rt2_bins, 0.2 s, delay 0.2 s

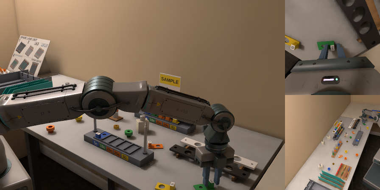R 639 -420 24, 0 1 -100, 91 -41 0, 28. Base. Camera -10 -868 582, 59 74 -33, 78 -62 2

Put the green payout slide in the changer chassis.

0 128 128 128 128 128 128 241 128 128 128
